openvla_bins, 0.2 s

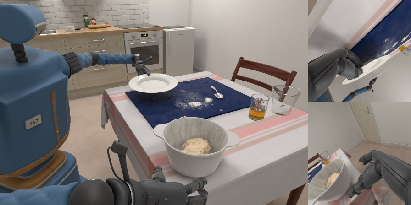R 59 182 483, 32 4 95, 91 25 -32, 96, tips 17 -9 123, 29 103 125, 6 103 125, -18 103 121. L -34 -170 1220, 29 14 -95, -11 -98 -18, 0, tips 17 -47 121, 25 -62 124, 6 -66 123, -14 -62 120. Camera 481, -2 -90 -44

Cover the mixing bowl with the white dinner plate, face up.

128 128 128 128 128 128 254 128 128 128 128 128 128 128 128 128 128 128 128 132 116 107 117 129 127 0 128 128 128 128 128 128 128 128 128 128 128 128
